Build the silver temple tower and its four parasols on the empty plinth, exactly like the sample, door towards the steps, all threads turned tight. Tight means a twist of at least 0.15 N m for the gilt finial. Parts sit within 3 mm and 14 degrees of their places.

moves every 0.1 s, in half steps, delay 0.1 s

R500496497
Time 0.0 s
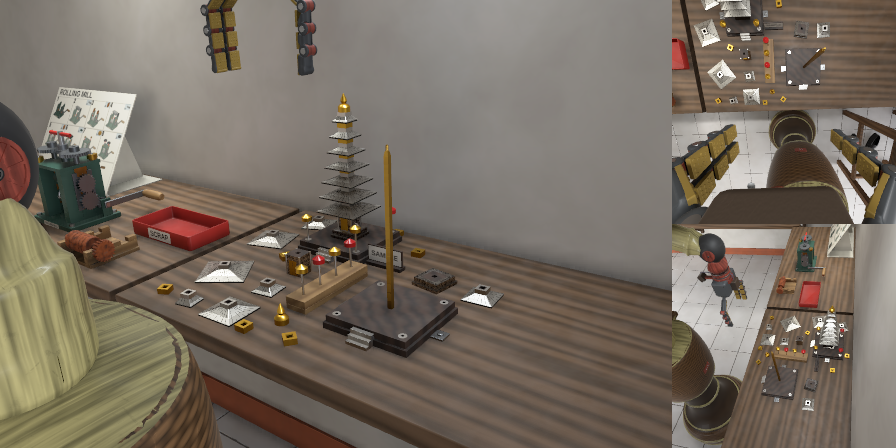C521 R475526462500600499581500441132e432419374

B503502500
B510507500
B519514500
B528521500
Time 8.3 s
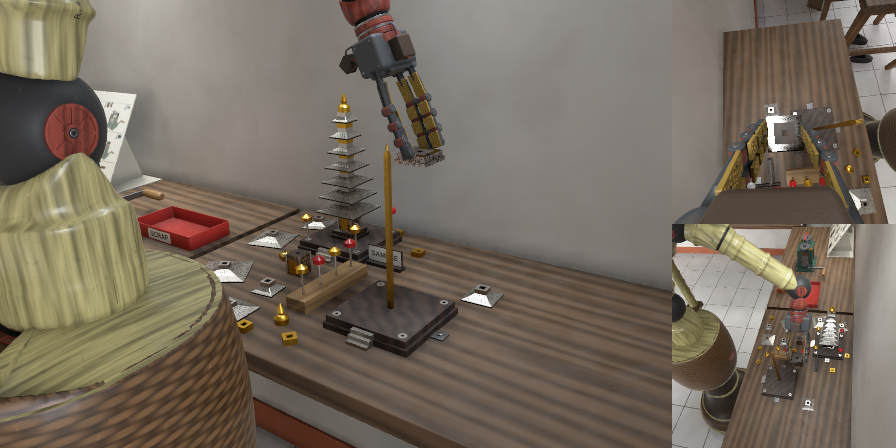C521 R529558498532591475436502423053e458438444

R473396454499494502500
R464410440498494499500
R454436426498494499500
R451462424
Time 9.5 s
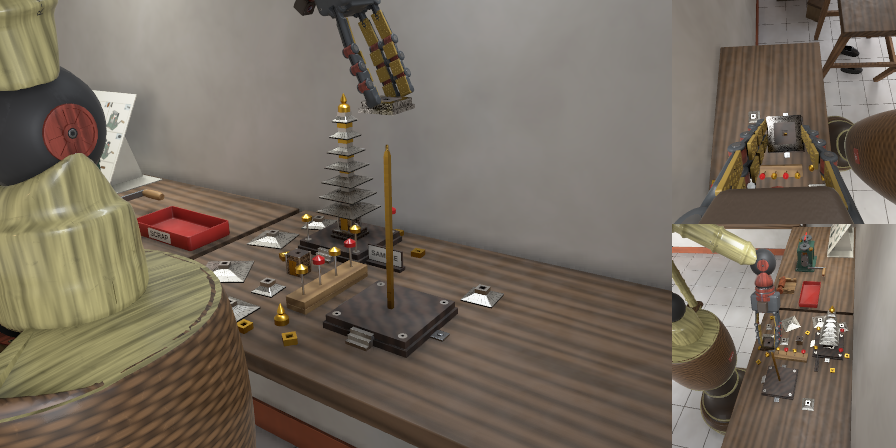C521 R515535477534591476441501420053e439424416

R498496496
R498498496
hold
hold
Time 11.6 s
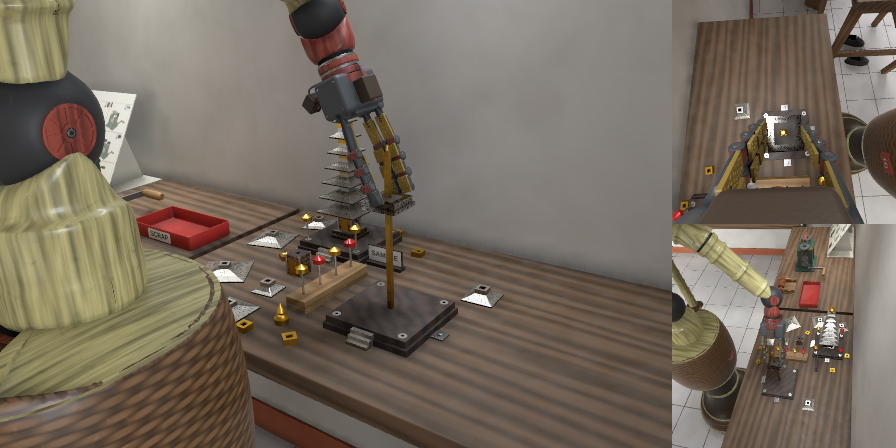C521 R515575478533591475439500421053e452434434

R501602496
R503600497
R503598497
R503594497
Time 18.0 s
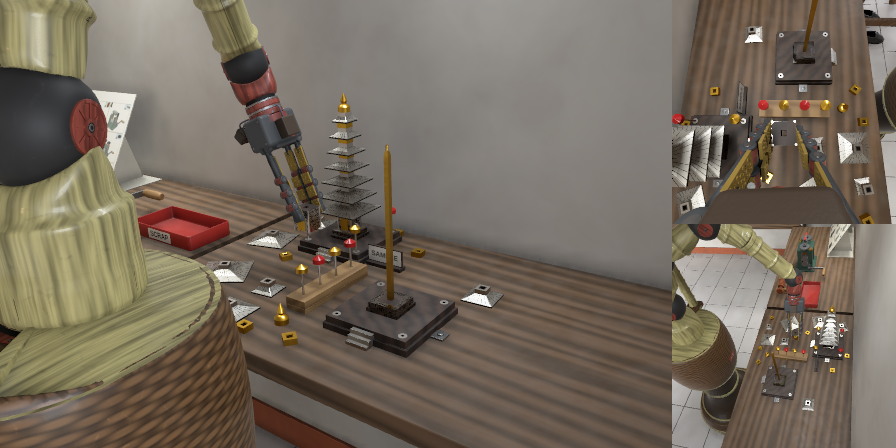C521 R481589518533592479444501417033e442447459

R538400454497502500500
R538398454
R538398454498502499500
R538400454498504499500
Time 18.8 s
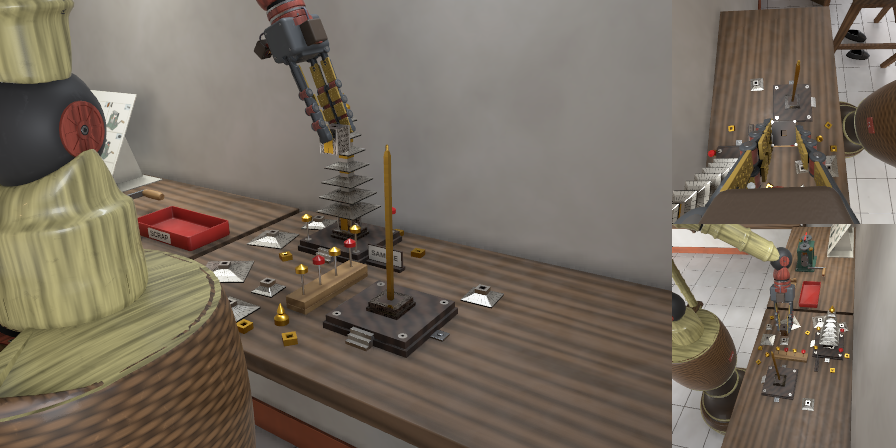C521 R496551500532592478442501419033e441430433

R564442425
R565462424498502499500
R558478429
R546492444
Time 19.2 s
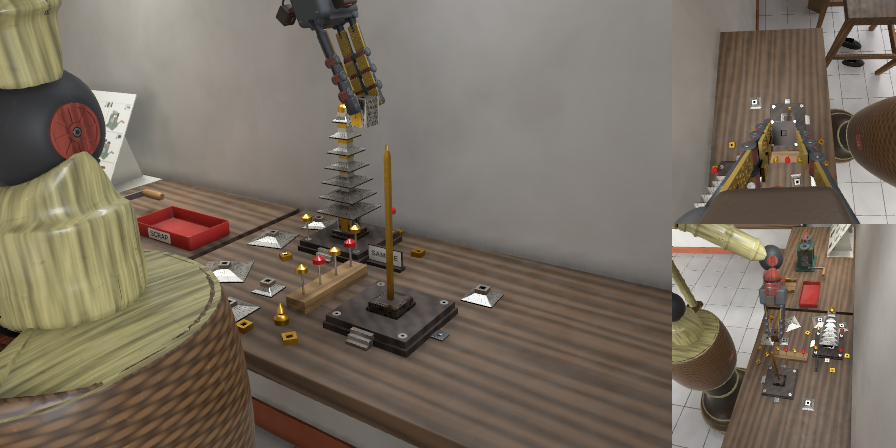C521 R510539484532592477441500419033e440426419

R530496463
R515498481
hold
hold
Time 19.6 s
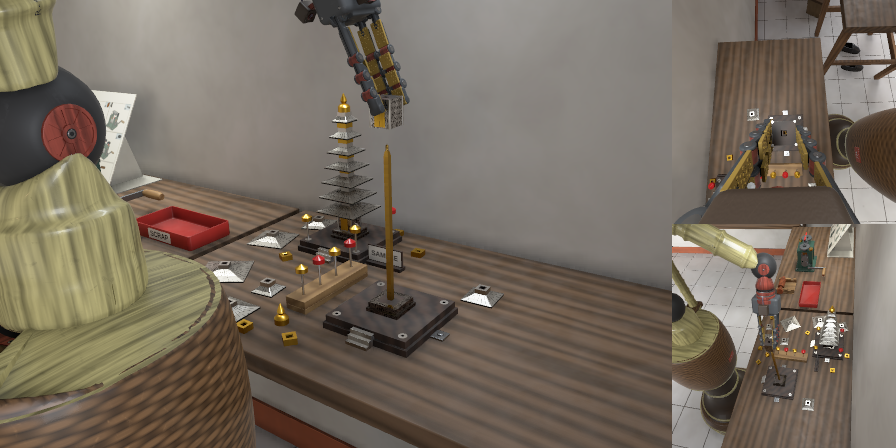C521 R515539478532592477441500419033e440425417

R500496497
R501500496
R500516497500502500500e510500516
R498534499e515504523
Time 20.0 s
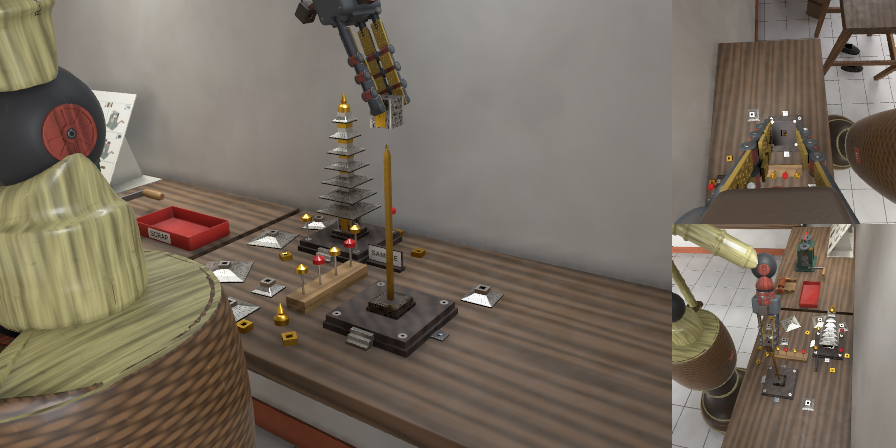C521 R515539478532592477441500419033e440425417

R498540499e517508524
R500536497e513510519
R498528496e510508516
R498528496e512510517
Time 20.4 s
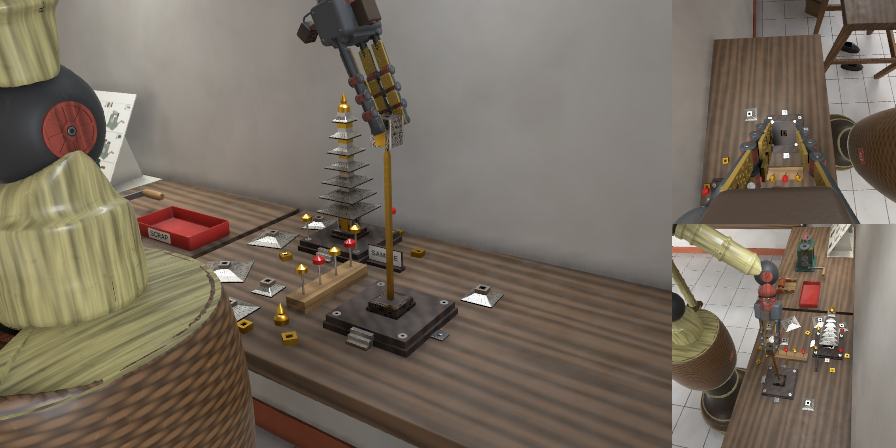C521 R515548478532592476440500420033e443427422

R500536497e515512523
R501550498e520516529
R501572498e528522538
R500590497e533528548
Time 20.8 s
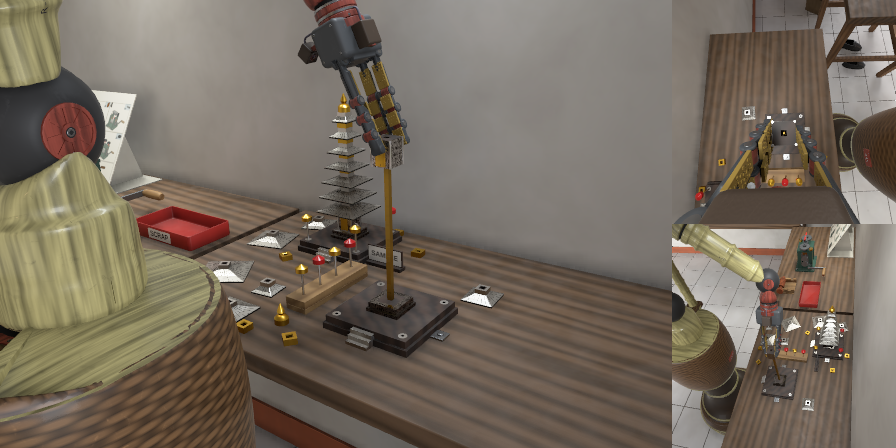C521 R515555478532592476440500420033e445429425

R500596497
R500596497
R500596497
R501596498
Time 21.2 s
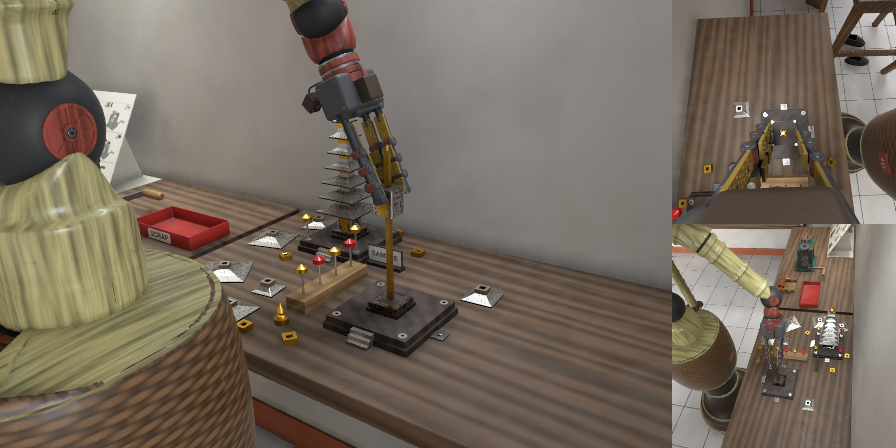C521 R515575478532592475440499420033e452435435

R501596498
R500594500
R500588500
R501576498
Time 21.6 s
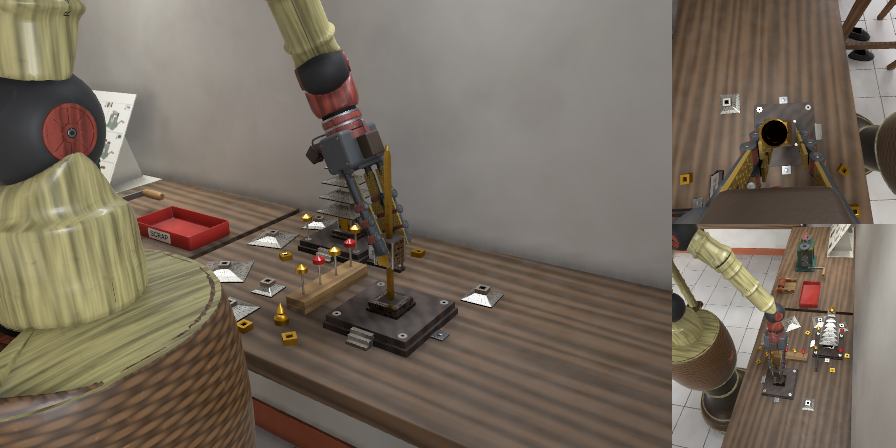C521 R515596478532592475440499420033e460446445

R501554498
R498532499503500500513
R500514500
R501504498
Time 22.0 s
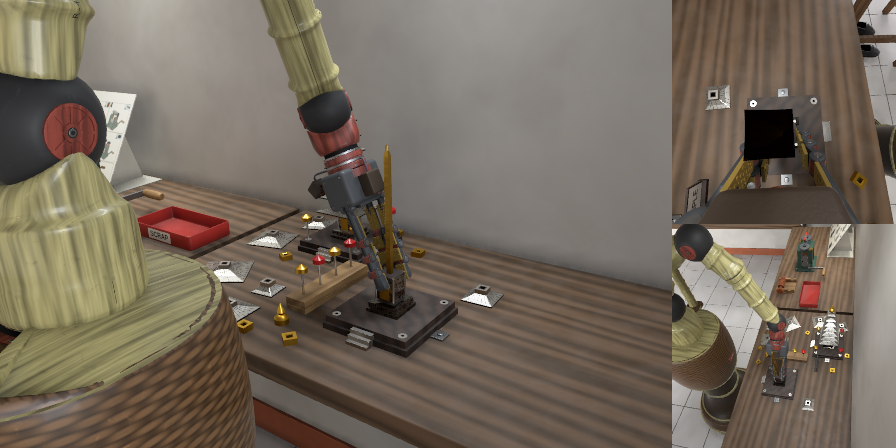C521 R515610478532592476440500420033e464455451

hold
hold
hold
hold
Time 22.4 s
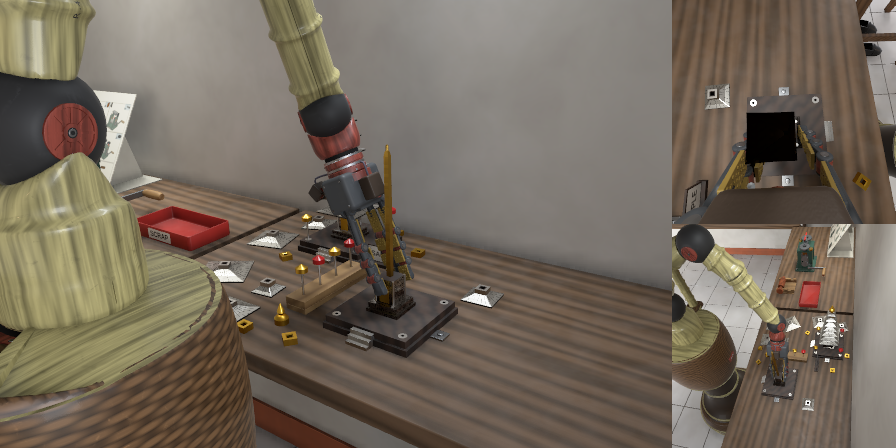C521 R515610478532592476440500420046e464455451

hold
hold
R484488510
R465478523500500500488
R446466538500498500500
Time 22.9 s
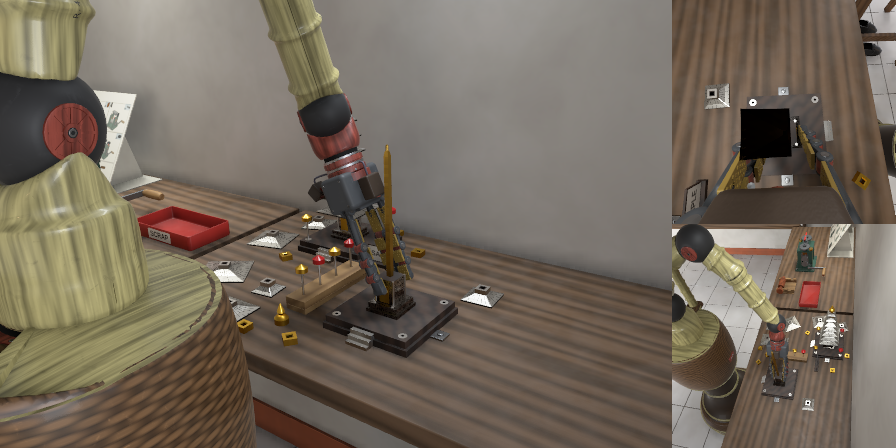C521 R514609479532592476440500420046e463454452

R432460545499494502500
R418454552499488502500
R412454554499484502500
R408460556502480501500
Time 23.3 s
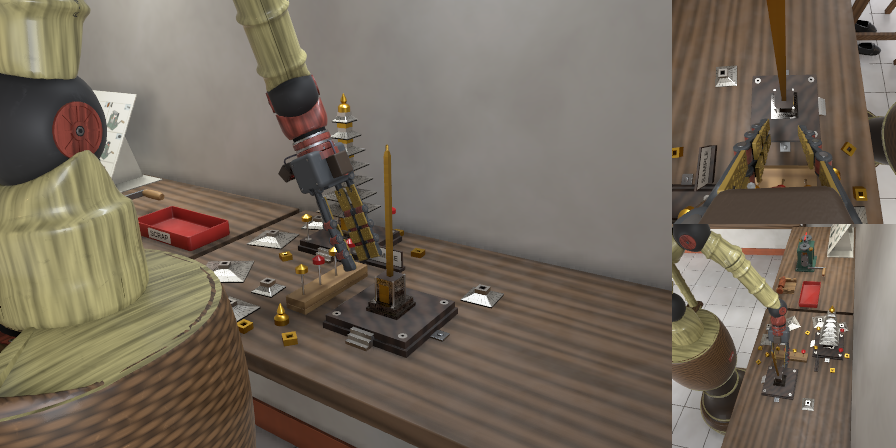C521 R501602488533592477444500417041e453450452

R408470559502478501500
R405482559499476502500
R405496559499476502500
R404510561500476503500
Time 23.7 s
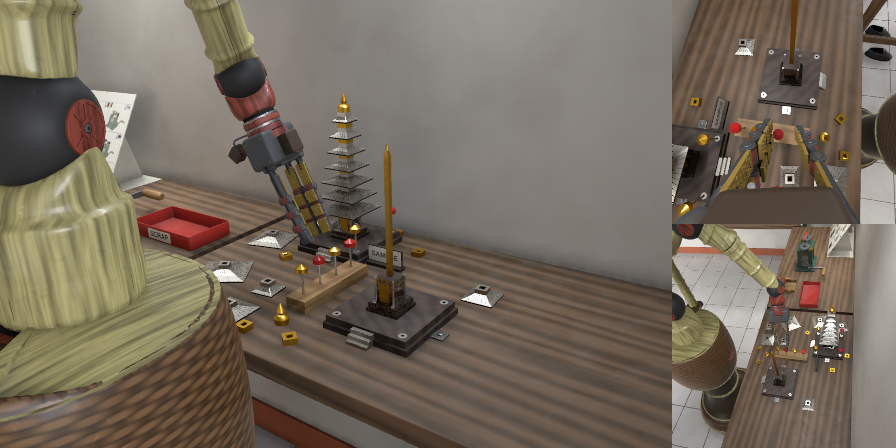C521 R481596501537591483457500410034e441446453

R403518558500478503500
R405524556500478503500
R406528558502478501500
R406530558502476501500
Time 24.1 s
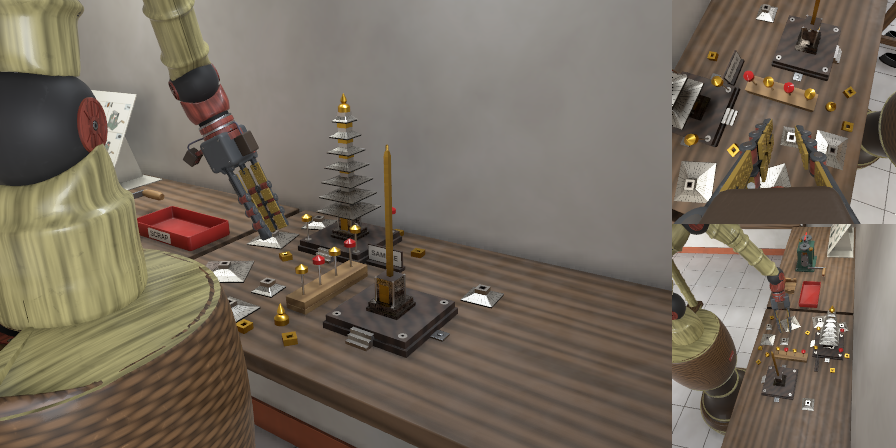C521 R461599513539591489472500404034e431450460

R406530558500476500500
R414532551500478503500
R428536544500482503500
R457536527
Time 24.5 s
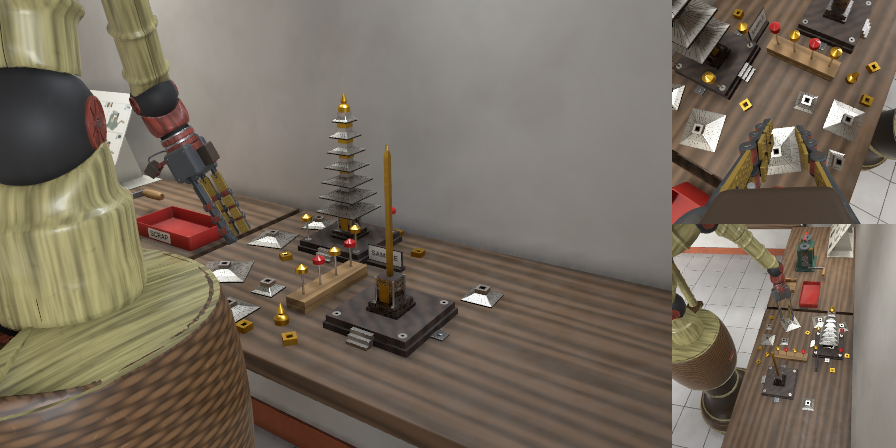C521 R442606526541591495488499401034e420457468

R481534510502494501500
R497520500
hold
hold
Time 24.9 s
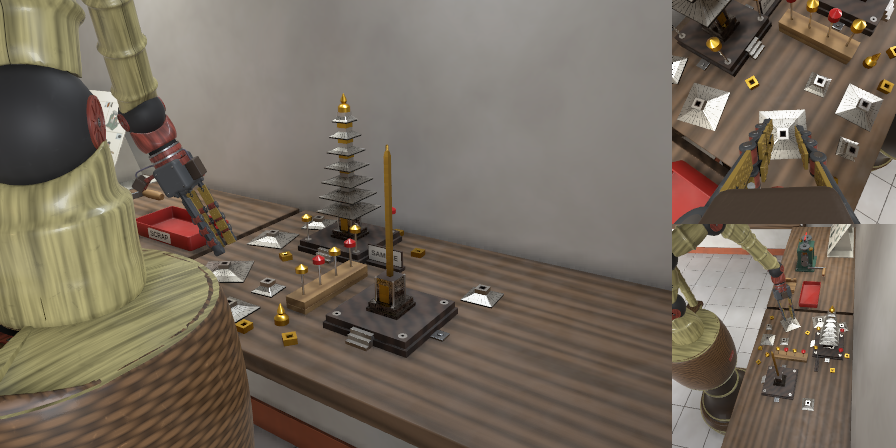C521 R436613530541591497494499400034e417463472

hold
R498508499
R500518500
R500524500
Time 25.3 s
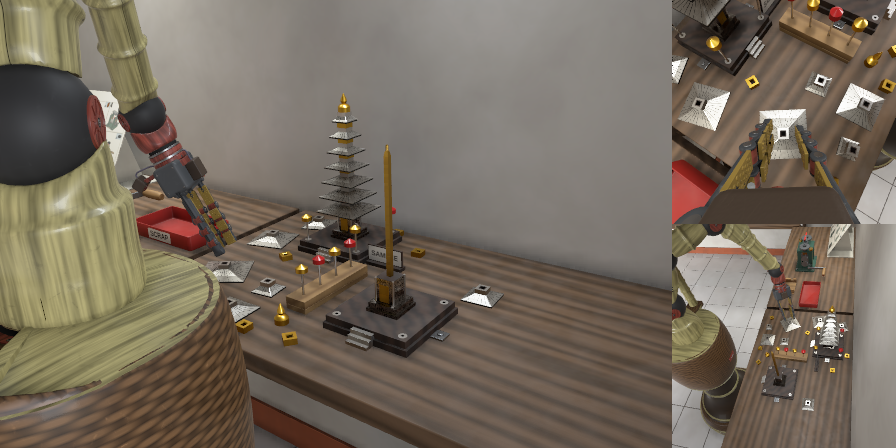C521 R436614530540591497494500400034e417464473

R500524500
R498522499
R500518497502500501466
R500510497
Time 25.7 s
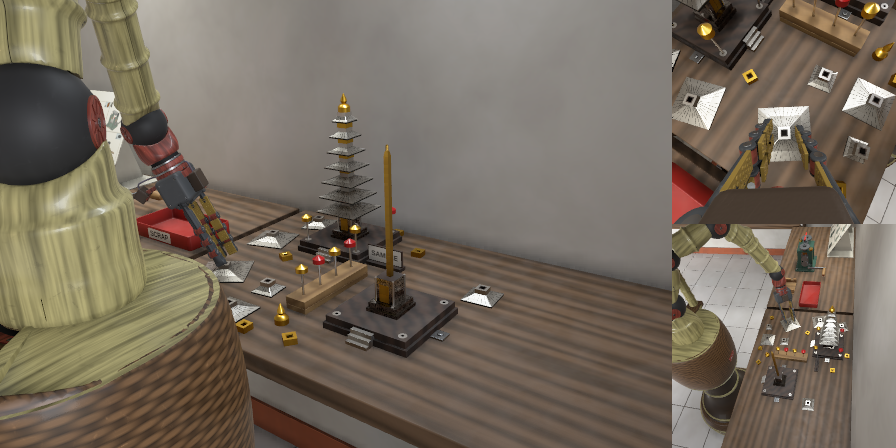C521 R436619530541591497494500400034e416467475

Re496506517
R500498497
hold
hold
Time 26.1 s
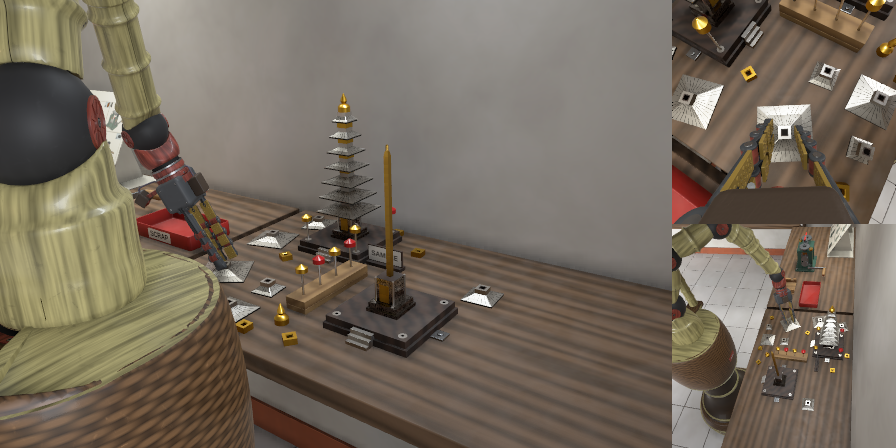C521 R435621530540592498494500400030e416468477

hold
hold
hold
R503476497
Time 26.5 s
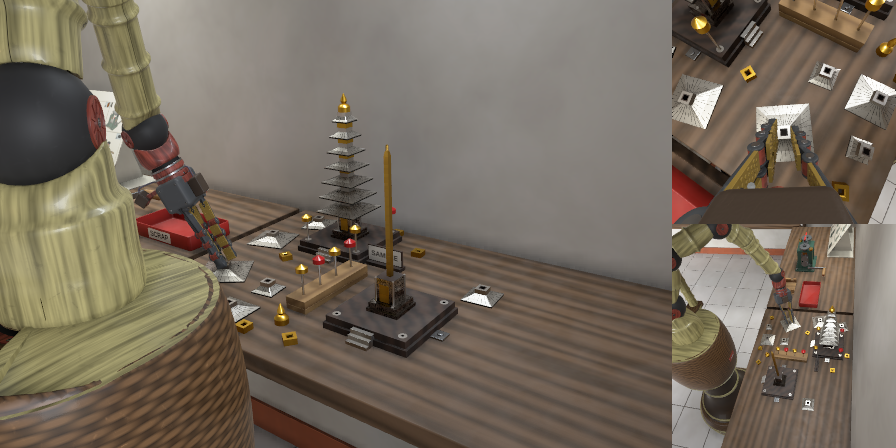C521 R435621530540592498494500400019e416468477

R507450495
R520420485501504498500
R537408471500510500500
R552402462500514500500
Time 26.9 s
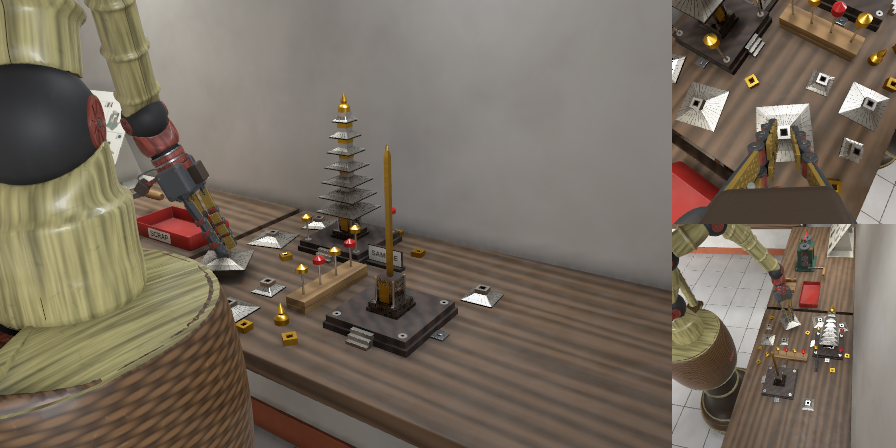C521 R437613529540592498493501400019e418461472

R560404459498516499500
R564406457498516499500
R564406457498516499500
R562406455498516499500
